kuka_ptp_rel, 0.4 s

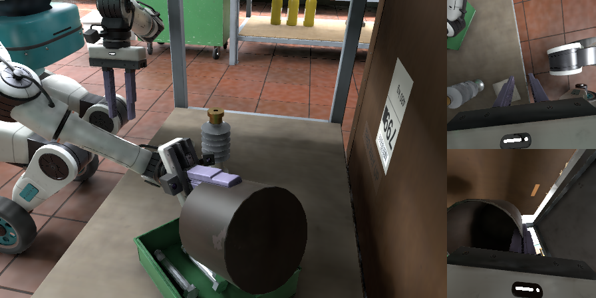R joints 48 26 -82 43 -55 -82 50, 680 -445 251, 70 -59 39, -38 16 91, 2. L joints 48 -1 -68 101 49 -104 172, 331 -104 169, 1 -18 -98, -100 3 -2, 40. Torso joints 12. Camera 755 -867 580, -17 83 -53, 98 21 1

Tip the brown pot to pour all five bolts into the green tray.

R: PTP_REL {A1 1.04, A2 3.58, A3 1.87, A4 6.94, A5 3.70, A6 2.59, A7 -5.39}
R: GRIP(0.4)
